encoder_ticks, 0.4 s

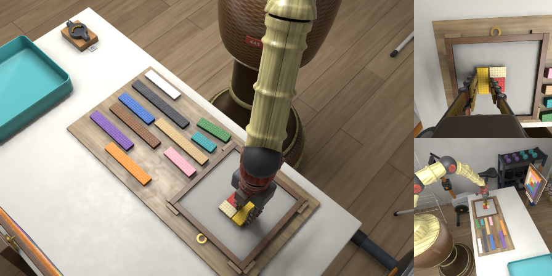R joints -15 49 30 68 0 33 34, 671 176 51, 0 0 -100, -32 -95 0, 28. Torso joints 376. Base. Camera 1104 232 1093, -48 -19 -86, -42 90 3
1874,2605,2391,2819,2049,2419,2431,28,376,0,0,2048

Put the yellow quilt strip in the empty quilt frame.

1875,2607,2390,2817,2048,2419,2432,39,376,0,0,2048
